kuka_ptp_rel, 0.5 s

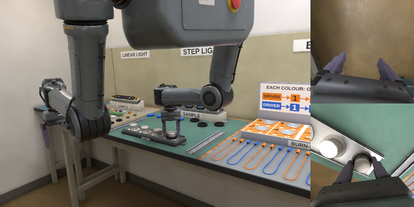R joints 6 1 -5 85 73 -92 151, 421 -303 45, 1 0 -100, -64 -77 -1, 56. L joints 12 -3 -2 91 -11 -104 13, 500 200 132, 0 0 -100, 0 100 0, 94. Torso joints 569. Base. Camera -436 466 450, 77 -61 -21, -63 -77 -6

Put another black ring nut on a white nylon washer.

R: PTP_REL {A1 0.20, A2 0.79, A3 -1.13, A4 -0.25, A5 0.35, A6 -0.89, A7 0.41}
R: GRIP(73.3)
